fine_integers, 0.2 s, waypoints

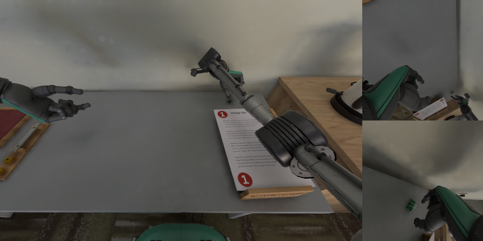R 672 -238 46, -34 -45 -83, 80 -60 0, 27, tips 15 18 124, 15 76 125, 6 44 74, -10 40 66, -21 39 60. L 489 290 177, 32 -94 -14, -4 -16 99, 23, tips 15 -21 125, 15 -73 126, 7 -44 74, -10 -40 66, -21 -39 60. Base. Head 0 36. Camera 189 0 433, 65 0 -76, 0 -100 0
67153,-23846,4619,24882,12388,-7671,2735,1518,1762,12412,1519,7641,12506,649,4352,7418,-959,3980,6608,-2135,3903,5958,48896,28983,17731,17096,2062,3066,2281,1497,-2074,12459,1530,-7326,12579,668,-4385,7375,-988,-3988,6576,-2143,-3899,5982,0,0,0,-17,6263

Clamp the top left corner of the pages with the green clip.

68160,-24458,2331,24708,12287,-7900,2787,1484,1741,12444,1522,7647,12504,648,4355,7451,-960,3983,6622,-2127,3908,5979,48960,28950,17609,17152,2019,3078,2246,1509,-2052,12461,1528,-7331,12577,663,-4391,7298,-981,-4075,6479,-2123,-3896,5994,40,-14,-1,-22,6258
